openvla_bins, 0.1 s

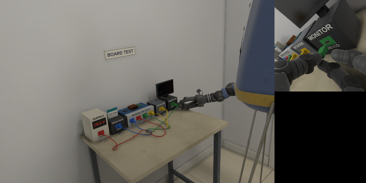R 306 89 1449, -94 21 27, 34 51 79, 2, tips 0 -9 175, 15 27 160, -15 5 179. Base. Camera 585, -10 -95 -29

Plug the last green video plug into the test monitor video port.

127 128 129 128 128 128 0 128 128 128 128 128 128 128 128 128 128 128 128
